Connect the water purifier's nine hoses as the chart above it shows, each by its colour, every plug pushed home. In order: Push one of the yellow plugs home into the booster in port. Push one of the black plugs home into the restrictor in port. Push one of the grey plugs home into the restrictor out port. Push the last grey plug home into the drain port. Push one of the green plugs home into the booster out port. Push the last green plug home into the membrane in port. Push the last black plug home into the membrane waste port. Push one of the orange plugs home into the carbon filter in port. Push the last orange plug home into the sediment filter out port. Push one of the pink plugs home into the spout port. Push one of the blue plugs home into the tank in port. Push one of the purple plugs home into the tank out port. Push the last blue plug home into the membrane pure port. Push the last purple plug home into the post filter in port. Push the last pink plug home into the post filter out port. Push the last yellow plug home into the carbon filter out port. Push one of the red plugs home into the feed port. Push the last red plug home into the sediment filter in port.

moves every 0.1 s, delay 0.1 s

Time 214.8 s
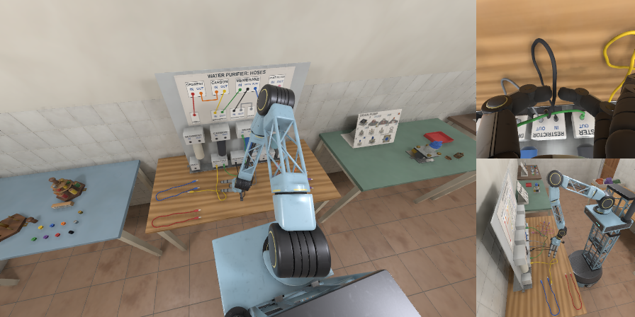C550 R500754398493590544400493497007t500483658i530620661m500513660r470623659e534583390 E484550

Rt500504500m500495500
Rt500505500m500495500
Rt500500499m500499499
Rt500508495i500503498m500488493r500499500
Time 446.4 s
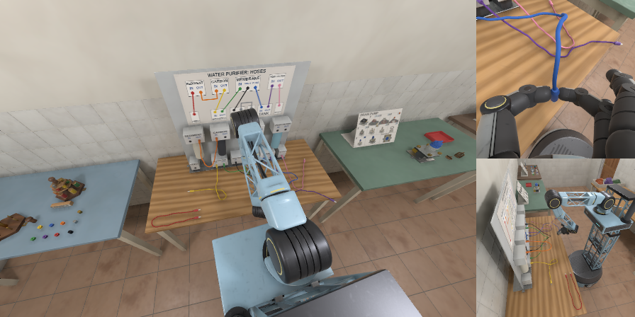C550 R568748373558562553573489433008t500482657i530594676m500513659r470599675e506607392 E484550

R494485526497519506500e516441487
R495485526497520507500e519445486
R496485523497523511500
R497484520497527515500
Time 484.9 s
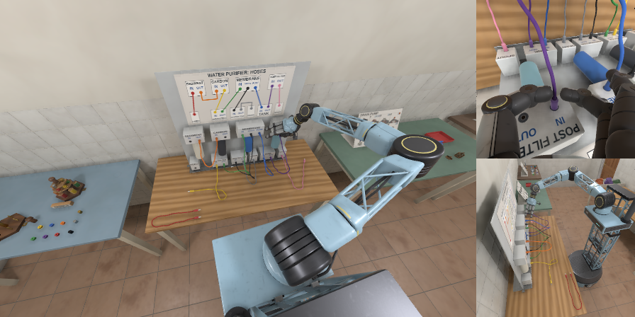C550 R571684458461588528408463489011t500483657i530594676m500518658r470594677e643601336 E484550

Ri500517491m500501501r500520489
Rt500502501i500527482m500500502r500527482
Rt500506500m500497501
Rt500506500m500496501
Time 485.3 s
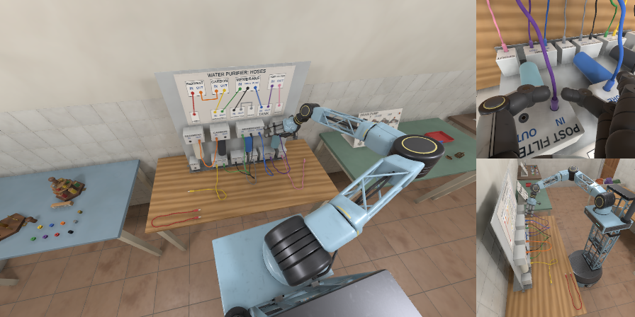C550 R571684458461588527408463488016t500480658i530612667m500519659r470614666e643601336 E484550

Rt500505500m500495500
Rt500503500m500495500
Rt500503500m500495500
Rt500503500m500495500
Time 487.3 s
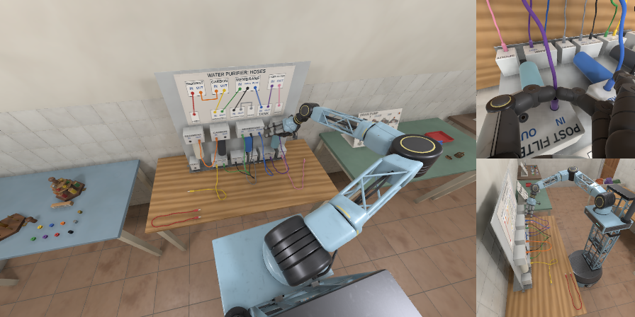C550 R571685459461588527408463488000t500488659i530604672m500509660r470605672e643602337 E484550

R497500516i500496502r500497501
R497500517r500494503
R497500516i500496501r500492504
Rt500518488i500497501m500473481
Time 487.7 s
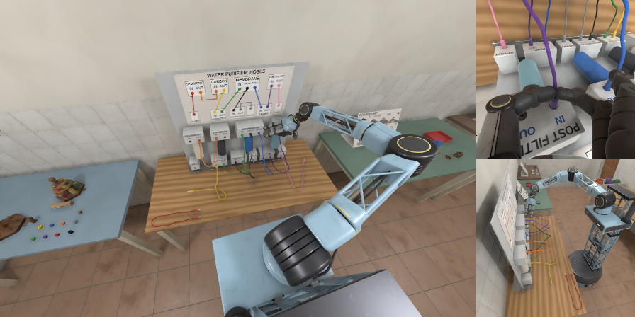C550 R570684461460587527409463484000t500488658i530598675m500509660r470604672e642603339 E484550

R496500515t500516490i500499500m500476484r500493504
Rt500514492i500503499m500480487r500494503
Rt500512493i500505498m500483490r500497502
R497501515t500509494i500508496m500486492r500499500
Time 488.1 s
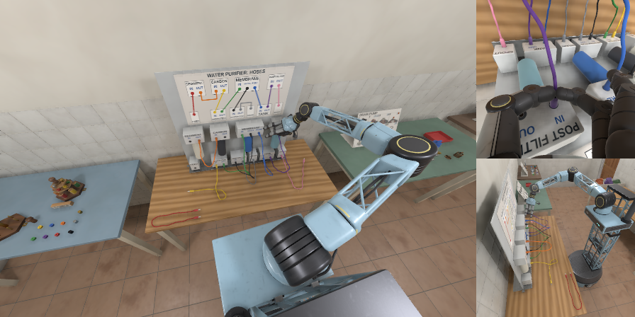C550 R570684462459587527409463483000t500488658i530596676m500509660r470604672e642604339 E484550

Rt500507496i500509495m500490495r500503498
Rt500505498i500510494m500494497r500506497
Ri500510494r500508495
Rt500504498i500508495r500509494
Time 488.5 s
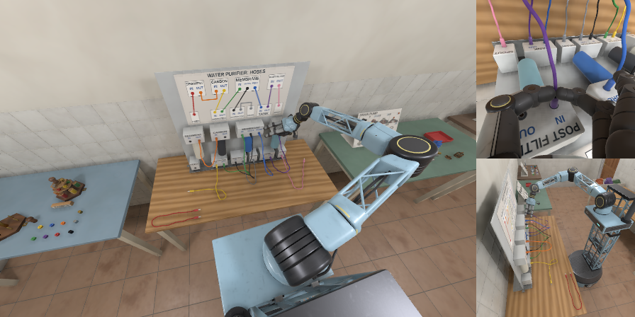C550 R571685462459587527409463483000t500488658i530606671m500509660r470605671e642604339 E484550

Ri500506496r500509493
Rt500504498m500493497r500509494
R495499513r500506496
R496499509t500500499i500504497m500497499
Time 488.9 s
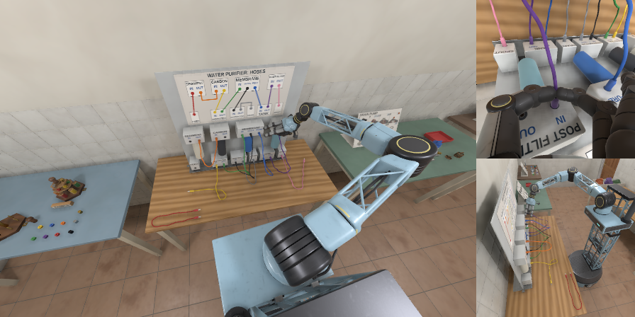C550 R571685462460587527409463482000t500488658i530614665m500510659r470606670e642604339 E484550

R497499505t500492500i500507494m500506500r500511493
R498499501t500487502i500510492m500512501r500512492
R499498497t500487501m500513501r500513491
R503491490t500491500m500510501r500515489e503492492
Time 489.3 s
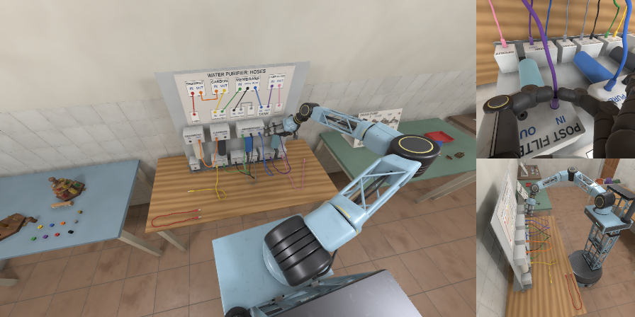C550 R571685460460588528408463484008t500483658i530620660m500514659r470607670e642602337 E484550

R513484485t500496499m500504500r500514489e508490482
R530486484499503500500r500509492e512494476
R545494488500503501500r500504497e515502472
R553504494501504501500e515511475
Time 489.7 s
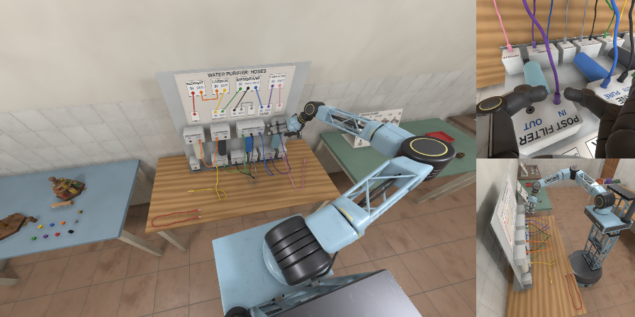C550 R578680455461588528408463488025t500475658i530625657m500523660r470624657e646599330 E484550

R556511499501504500500e513516480
R555519502501503499500e510517486
R552526504501503498500e507519493
R547534505501504496500e505519496
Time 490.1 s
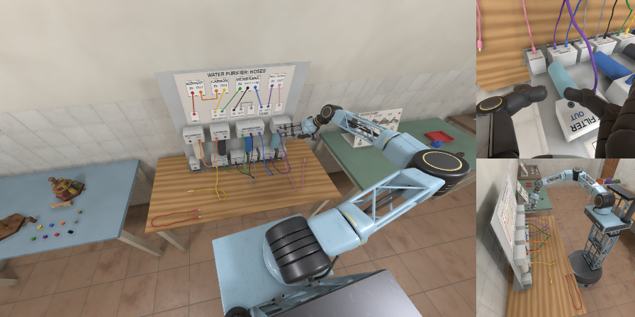C550 R598682453462587531408463492025t500474658i530625657m500523660r470626656e652605321 E484550

R541541506501504494500e502518502
R535546509500504493500e499517507
R530549512500504492500e496516513
R527550515501505492500e494516517
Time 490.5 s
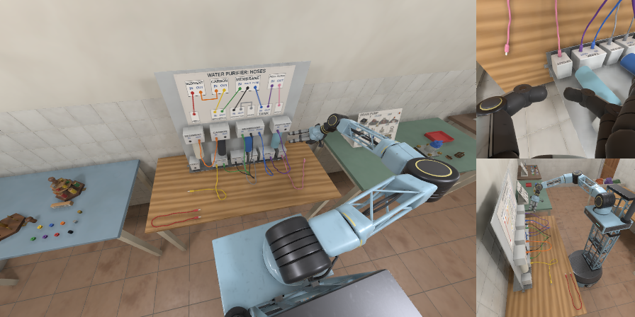C550 R620701456470589534405469497025t500474658i530625657m500523660r470625657e653614321 E484550

R525551517501506492500e492518520
R524551519501506492500e490520522
R523551521501506492500e488521525
R523551521501507492500
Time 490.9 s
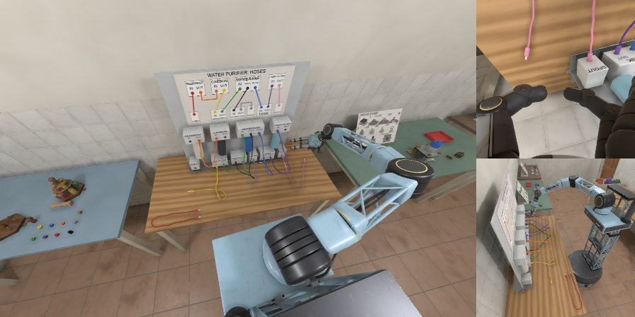C550 R633723463482592536402479504025t500474658i530625657m500523660r470625657e650623329 E484550

R521551520501507492500
R518550519501507492500e482525527
R515546517501506493500e483527522
R509538510501504495500
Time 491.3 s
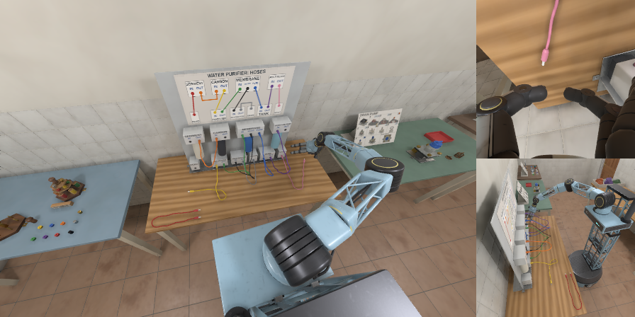C550 R643746472494593537402488514025t500474658i530625657m500523660r470625657e643635341 E484550

R504528505501502496500
R501514502
hold
hold
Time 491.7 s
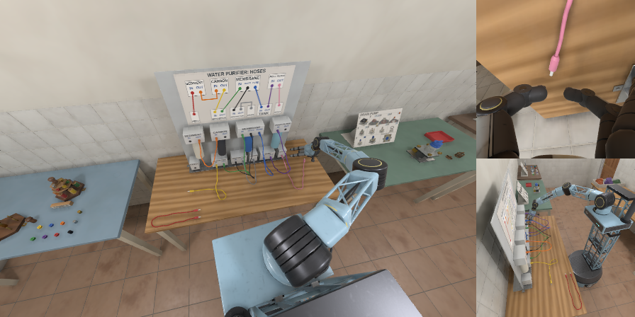C550 R646758474500593537402493517025t500474658i530625657m500523660r470625657e638642346 E484550

hold
R497506493
R495513486
R496515483
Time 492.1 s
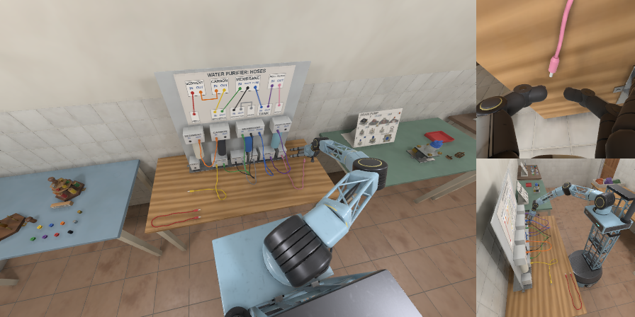C550 R646759473501593538402493517025t500474658i530625657m500523660r470625657e639642345 E484550

R497513486e506505489
R497513491
R498513495
R499512498
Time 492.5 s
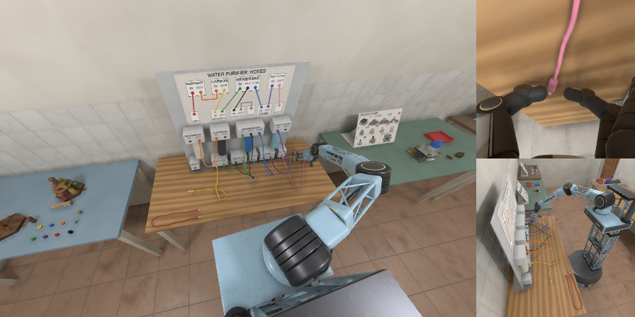C550 R644766468501593538402494518025t500474658i530625657m500523660r470625657e641644342 E484550

R500511499501501500500
R500507499
hold
Rt500499502
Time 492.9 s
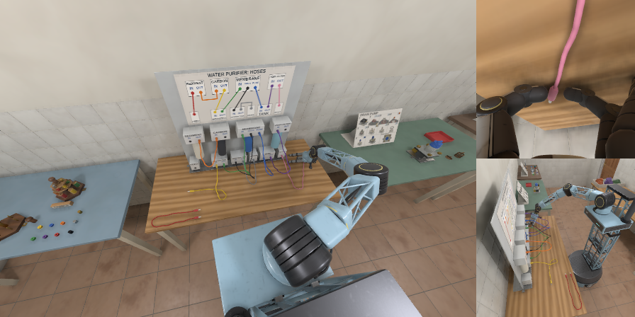C550 R644769468501592539402494518024t500475656i530625657m500523660r470625657e640645343 E484550

hold
Rt500499503
R499501500
R500498500
R500498499500500501500t500498503
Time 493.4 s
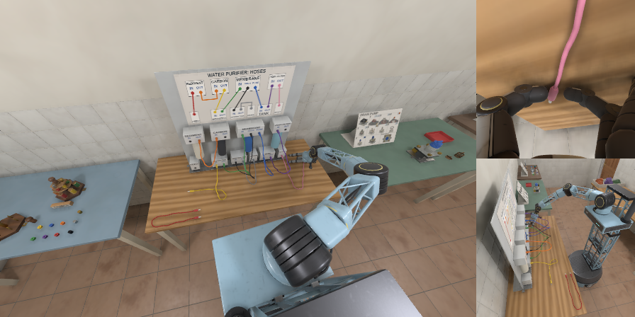C550 R644769467501592538402494518024t500476657i530625657m500523660r470625657e640645343 E484550

hold
R500501499
R500504499t500499501
R500505499
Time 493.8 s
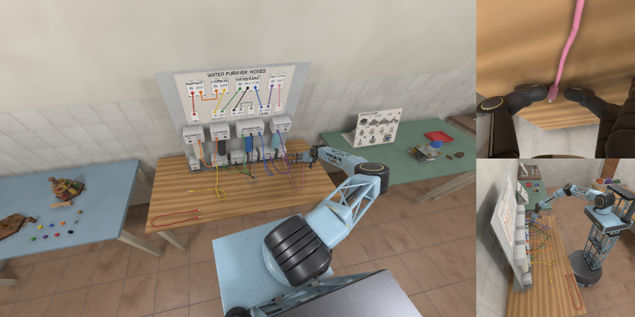C550 R644768467501592538402493518025t500475659i530625657m500523660r470625657e641645342 E484550

hold
Rt500498501
hold
R499503499
R500501499
R500498499
R500497499
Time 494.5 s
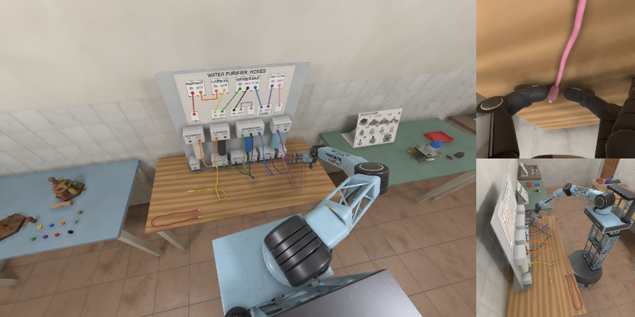C550 R644769467501592538402494518024t500475658i530625657m500523660r470625657e641645342 E484550

R499498499
R499501499t500500499
R499504499t500501499
hold
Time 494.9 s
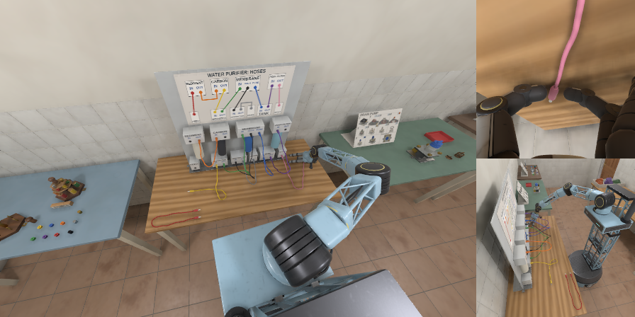C550 R644768466501592538402493518026t500474659i530625657m500523660r470625657e641644342 E484550

hold
hold
Rt500503500m500496500
Rt500504500m500495500
Rt500504500m500495500
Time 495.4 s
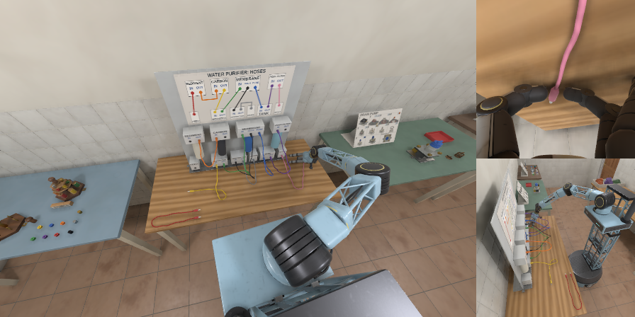C550 R644769466501592538402493518023t500476658i530625657m500522660r470625657e641644342 E484550

Rt500504500m500495500
Rm500495500
Rt500503501m500495500
Rt500503501m500495500
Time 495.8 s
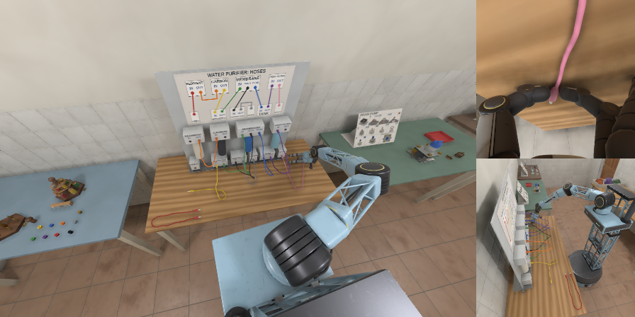C550 R644769466501592538402493518013t500480657i530625657m500516660r470625657e641644342 E484550

Rt500504501m500495500
Rt500502499i500499501m500495497r500499501
Rt500508494i500494505m500485490r500496503
Rt500514490i500493506m500476482r500492507
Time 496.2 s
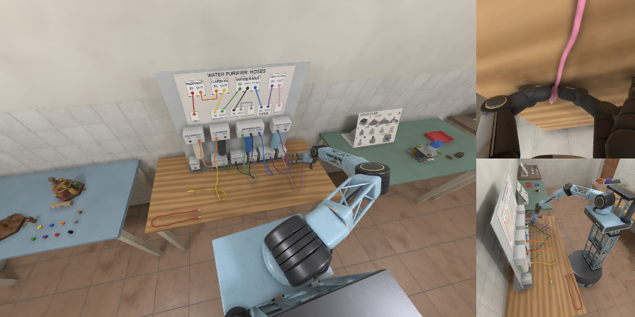C550 R644769466501592538402493518009t500481658i530624657m500513660r470625657e641644342 E484550

Rt500516490i500493506m500475483r500492507
Rt500518489i500492506m500474483r500492506
Ri500492506r500492506
Ri500492506r500493505
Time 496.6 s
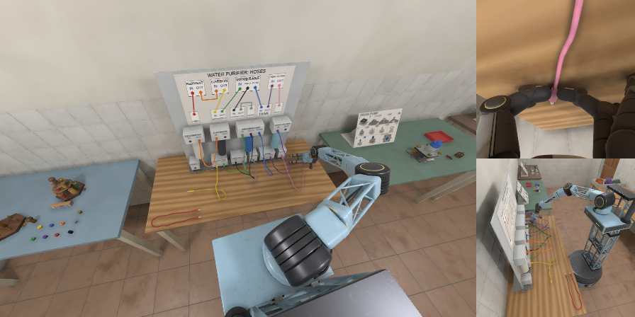C550 R644769466500592538402493518007t500481658i530619662m500512659r470615665e641644342 E484550

Ri500492506r500492505
Rr500492505
R500496498e502496498
R500486494i500492506m500474483r500494503e507488492
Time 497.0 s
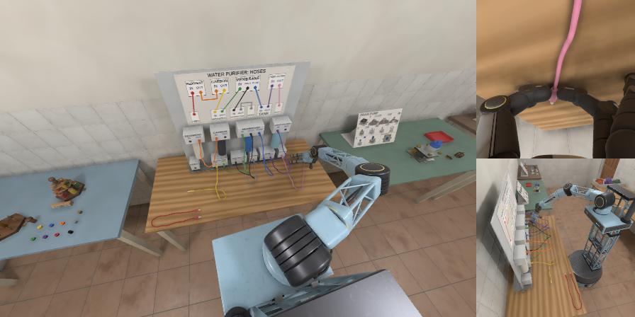C550 R644769466500592538402492518007t500481658i530618663m500512659r470607671e641645341 E484550

R497471491499498500500i500492505e510477489
R490457489498496502500t500515491i500492505m500478487r500495503e512469486
R483449490497495504500t500512493i500492505m500483491r500493503e511468487
R479445490496494505500t500513492i500492505m500482489r500495502
